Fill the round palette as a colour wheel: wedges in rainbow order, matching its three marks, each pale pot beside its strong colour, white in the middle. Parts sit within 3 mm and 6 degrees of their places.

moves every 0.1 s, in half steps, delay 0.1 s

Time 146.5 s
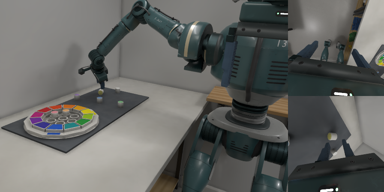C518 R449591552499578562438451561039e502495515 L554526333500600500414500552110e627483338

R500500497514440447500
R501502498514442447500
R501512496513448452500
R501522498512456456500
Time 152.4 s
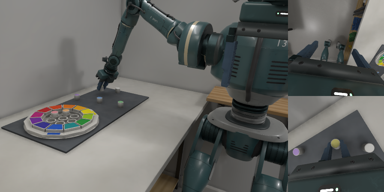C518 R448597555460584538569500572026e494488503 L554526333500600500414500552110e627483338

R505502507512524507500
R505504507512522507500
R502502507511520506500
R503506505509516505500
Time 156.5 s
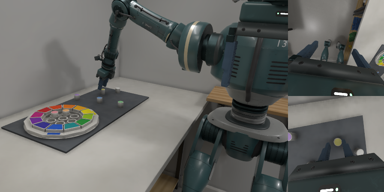C518 R448595554474593526535484592037e483494489 L554526333500600500414500552110e627483338

R502504507469454462500
R502500504477470474500
R502500501487484484500
R500502500495494493500
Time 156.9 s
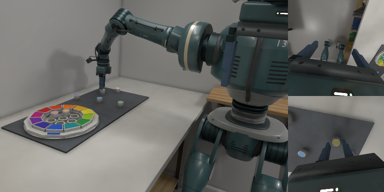C518 R448596555497600502501498600037e481507495 L554526333500600500414500552110e627483338

R498506499
hold
R500502500499500502500
R500500500
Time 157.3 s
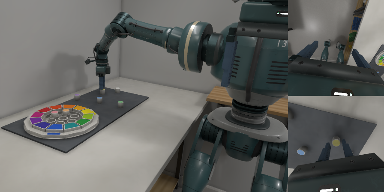C518 R448597555500600500498500600037e481510496 L554526333500600500414500552110e627483338

hold
hold
R500510500
R503522500
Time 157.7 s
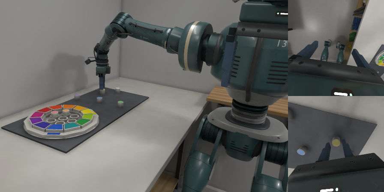C518 R448597555500600500498500600037e481510497 L554526333500600500414500552110e627483338

R503528500
R501522498501500498463
R500512500
hold
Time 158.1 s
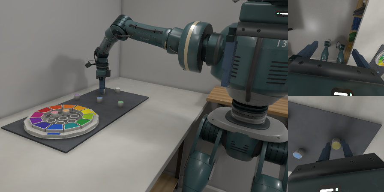C518 R449602555500600500498500600031e482512498 L554526333500600500414500552110e627483338

R500498500
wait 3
R500500500
hold
hold
R500480500
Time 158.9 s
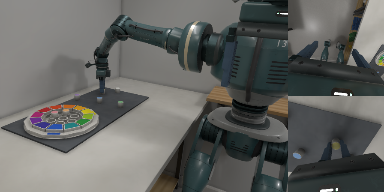C518 R449602555500600500498500600026e482512498 L554526333500600500414500552110e627483338

R500460497
R497448485500494500500
R495452465498488499500
R488466432497478498500
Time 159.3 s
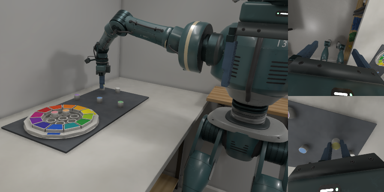C518 R448594553500600500495500600026e481508495 L554526333500600500414500552110e627483338

R485480404495470496500
R482490384495464496500
R482496378494460495500
R480498374494458495500
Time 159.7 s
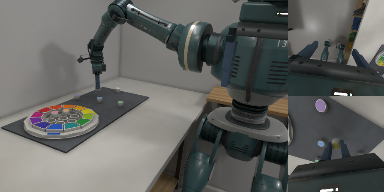C518 R446590533503600498474502596026e481495485 L554526333500600500414500552110e627483338

R479498376494460495500
R480498374492460497500
R481498375492462497500
R480498377492462497500e501484444
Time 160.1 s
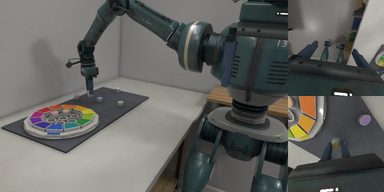C518 R442590506507600496447507584026e481488474 L554526333500600500414500552110e627483338

R480498377492460497500e500490446
R479500379491460498500e499494450
R480502384491464498500
R485512406493470499500
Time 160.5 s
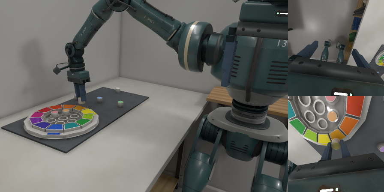C518 R438590480511599494426512566026e481485462 L554526333500600500414500552110e627483338

R489520430494478498500
R494524462496488499500e493514505
R497524485e494512518
R498518499
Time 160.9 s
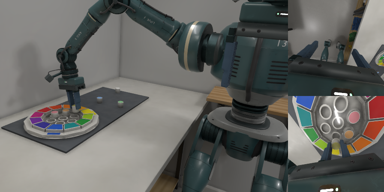C518 R436595467513599492417515554026e480487458 L554526333500600500414500552110e627483338

R500510500
R500504500
R500502500
hold
hold
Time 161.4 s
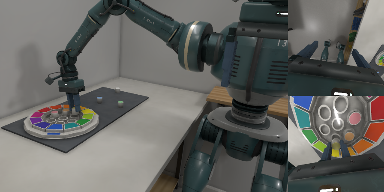C518 R436597467513599492418515554026e479489460 L554526333500600500414500552110e627483338

R500490497
R499484494500500503500
R496492489
R494506488500500503500
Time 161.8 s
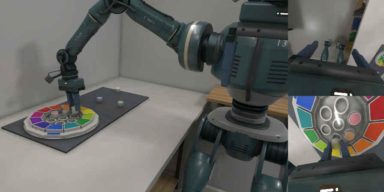C518 R436595466512599492417514554026e480487459 L554526333500600500414500552110e627483338

R496512492
R500508497
R500504500
hold
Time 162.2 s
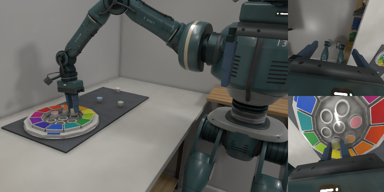C518 R435597465511599492417514554026e480488459 L554526333500600500414500552110e627483338

hold
hold
R500504500
R500510500
R496510502502500501500
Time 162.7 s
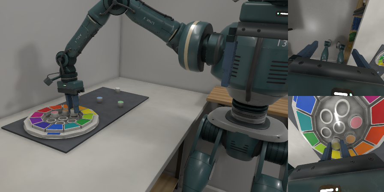C518 R435597465511599492417514554026e480489459 L554526333500600500414500552110e627483338

R495508503502500504500
R499508502510500516500
R501514498517500526500e513476480
R501524498515500520500e506492489
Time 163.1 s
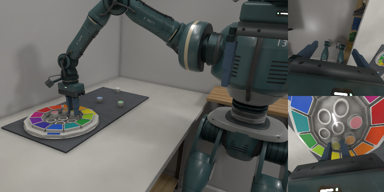C518 R435600465504600497417505555026e480489457 L554526333500600500414500552110e627483338

R501532498e493514502
R500528500500500500500e490518503
Re492516504
R502526501
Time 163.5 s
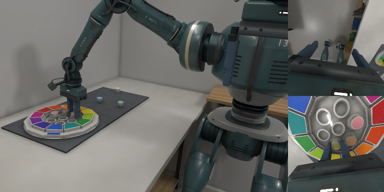C518 R435602465497600501416497555027e480488456 L554526333500600500414500552110e627483338

hold
hold
R500514500
R500504500
R500502500500500500500
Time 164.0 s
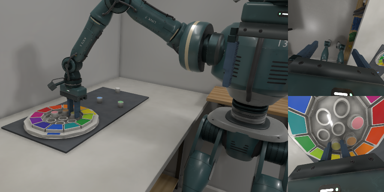C518 R435602465498600501416497555026e480488456 L554526333500600500414500552110e627483338

R500500500500500500510
R500500500500500500507
hold
hold
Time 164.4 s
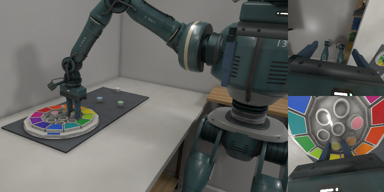C518 R435602465497600501416497555033e481487456 L554526333500600500414500552110e627483338

R501496498
R500484500
R505468504
R519462518
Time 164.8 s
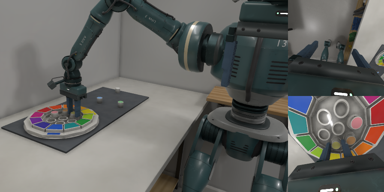C518 R435599465498600501416497555033e481486456 L554526333500600500414500552110e627483338

R538462535498500499503
R564474561
R586484581
R599494591498500499500
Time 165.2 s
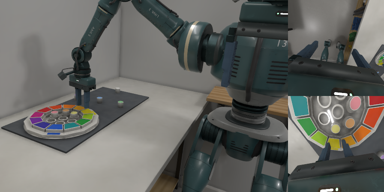C518 R445593475498600500417498555036e486478461 L554526333500600500414500552110e627483338

R601498595
R602502596500498497500
R599502594
R590506587500500497500
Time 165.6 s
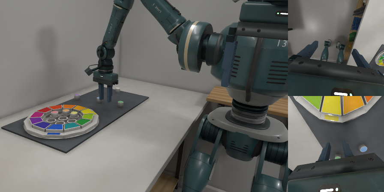C518 R466592496499600500416499555036e494471477 L554526333500600500414500552110e627483338

R577512574500500497500
R551518551
R527518527
R510514510
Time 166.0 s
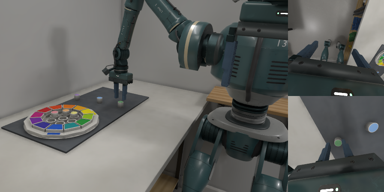C518 R480595509500600499416500555036e500471491 L554526333500600500414500552110e627483338

R502508504
R499504502
hold
hold
hold
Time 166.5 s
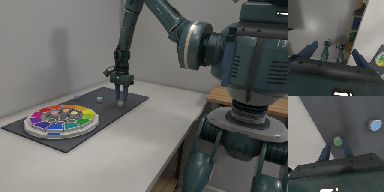C518 R480597510500600500416500555036e500472492 L554526333500600500414500552110e627483338

R496504505
R495508509
R495514509
R496520505
R499524502
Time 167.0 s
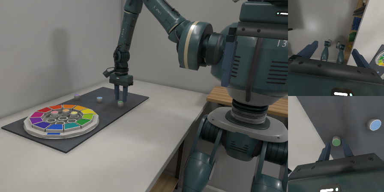C518 R479598512500600500416500555036e499474493 L554526333500600500414500552110e627483338

R500520500500500500463
R500512500
hold
hold
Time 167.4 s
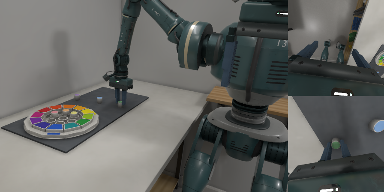C518 R479602512500600500416500555027e497477495 L554526333500600500414500552110e627483338

hold
R499480502
R496460499
R492448488
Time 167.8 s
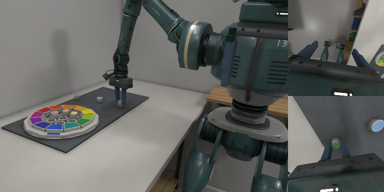C518 R479599512500600500416500555026e497476495 L554526333500600500414500552110e627483338

R481452472498498499500
R461466449498496496500
R444480430498494496500
R433492414497494495500
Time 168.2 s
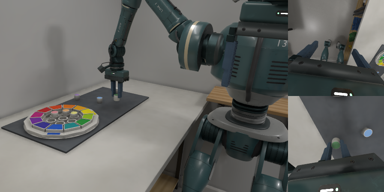C518 R473591504502600499415502553026e499469486 L554526333500600500414500552110e627483338

R430496408497492495500
R429500406497492495500
R427500406497492495500
R427500406495494493500
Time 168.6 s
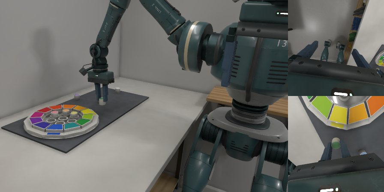C518 R459590484506600497413507548026e492471472 L554526333500600500414500552110e627483338

R427500406497494495500
R427500406495492496500
R428502410495492496500e474536474
R443512427495494496500e474540494
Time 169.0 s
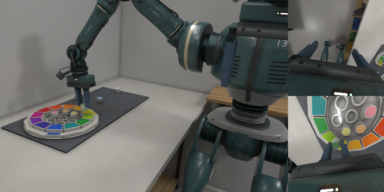C518 R444590463511599495410512543026e486477460 L554526333500600500414500552110e627483338

R459522449497496498500
R478526473
R490524490
R498516499
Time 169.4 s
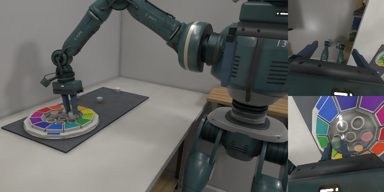C518 R437595453513599494410514540026e481485458 L554526333500600500414500552110e627483338

R500510500
hold
hold
hold
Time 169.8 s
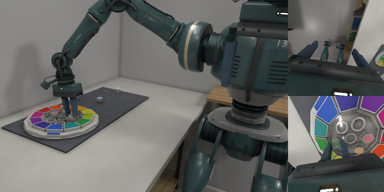C518 R437597453512599494410514540026e480487458 L554526333500600500414500552110e627483338

R499500502
hold
R496502502502500501500
R495504503502500504500
R499508502508500516500
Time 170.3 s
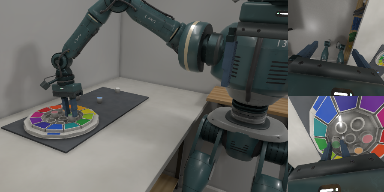C518 R436597454512599494410513541026e480487458 L554526333500600500414500552110e627483338

R506514499513500526500e514476483
R504524498511500522500e504492488
R502532497
R500526500
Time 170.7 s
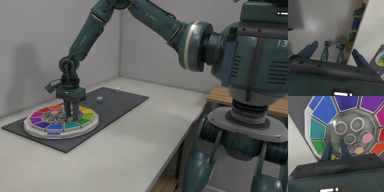C518 R436600453498600501409498541027e482485455 L554526333500600500414500552110e627483338

R502526501
R502522501
hold
hold
R502510501
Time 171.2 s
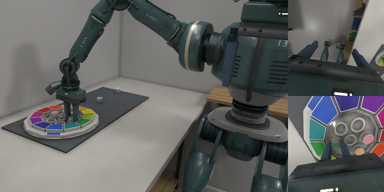C518 R436601453497600501409497541026e481486455 L554526333500600500414500552110e627483338

R500504500500500500500
R500500500
R500500500500500500510
R500500500500500500507
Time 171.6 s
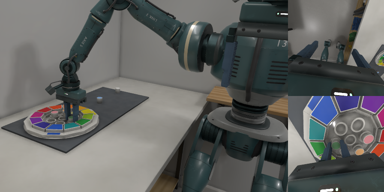C518 R436601453497600501409497541027e482485455 L554526333500600500414500552110e627483338

hold
hold
R500496500
R499476502
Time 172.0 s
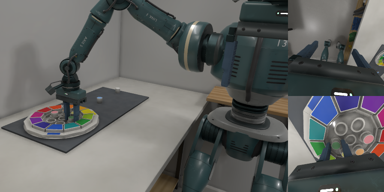C518 R436601453497600501409497541033e482485455 L554526333500600500414500552110e627483338

R501458506
R505456522
R514470544498500499503
R519486576
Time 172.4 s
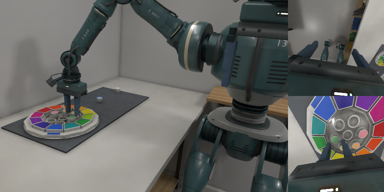C518 R437593456497600501409497541033e484481456 L554526333500600500414500552110e627483338

R524496601500500497500
R529500615500500497500
R529502618
R529502618
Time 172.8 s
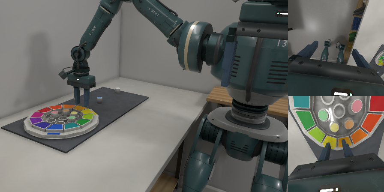C518 R442592478498600500409498541036e487478469 L554526333500600500414500552110e627483338

R529502618500500497500
R528502619
R526502618
R524508608500500500500
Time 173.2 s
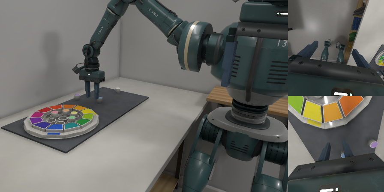C518 R447592504500600500409500541036e490479485 L554526333500600500414500552110e627483338

R521514593
R516518561
R508518532501500498500
R503514512
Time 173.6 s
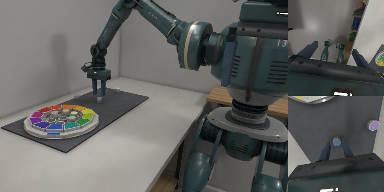C518 R451595520500600499409500541036e492483495 L554526333500600500414500552110e627483338

R499510504
hold
hold
hold
R500512500
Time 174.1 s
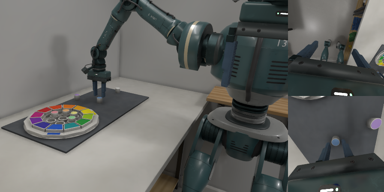C518 R451597522500600500409500541036e491485496 L554526333500600500414500552110e627483338

R500526500
R500528500
R500522500499500502463
hold
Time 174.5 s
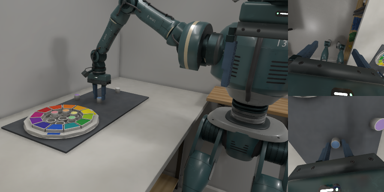C518 R451601522500600500409500541036e490487497 L554526333500600500414500552110e627483338

hold
hold
hold
R500478500
R498458496
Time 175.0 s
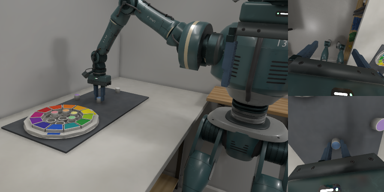C518 R451602522500600499409500541026e490488497 L554526333500600500414500552110e627483338

R494446485501500498500
R489452466
R477464436498500496500
R469480407497500495500
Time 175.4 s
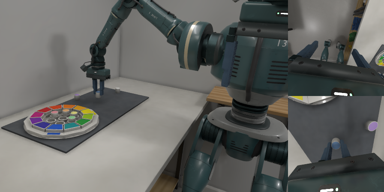C518 R450593518500600500409500541026e492481493 L554526333500600500414500552110e627483338

R463490389497500495500e482494452
R459496381497500495500e479502450
R458498380497500495500
R458500380498500493500
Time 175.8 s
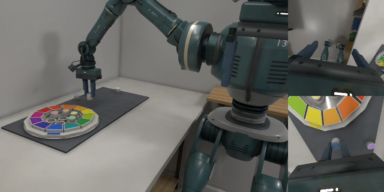C518 R443590496504600498409504541026e489479483 L554526333500600500414500552110e627483338

R458500380497500495500
R458498380497500495500
R458498380497502495500
R460502384497502495500
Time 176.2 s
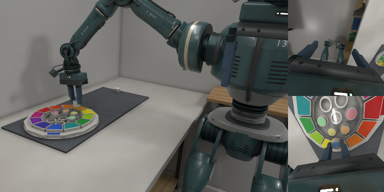C518 R435590470508600496409509541026e483483470 L554526333500600500414500552110e627483338

R466512404
R473520428497500498500
R484524459
R494524482
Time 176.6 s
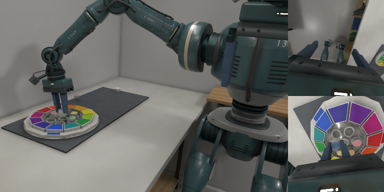C518 R428592449512599494410513541026e479490459 L554526333500600500414500552110e627483338

R498518496
R498510499
R499506502
hold
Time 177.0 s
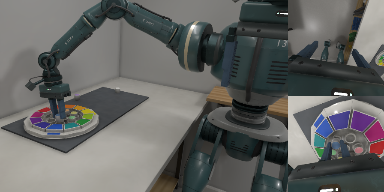C518 R427596446512599494410514541026e477494458 L554526333500600500414500552110e627483338

hold
hold
R502500501
R502502504
R502506504
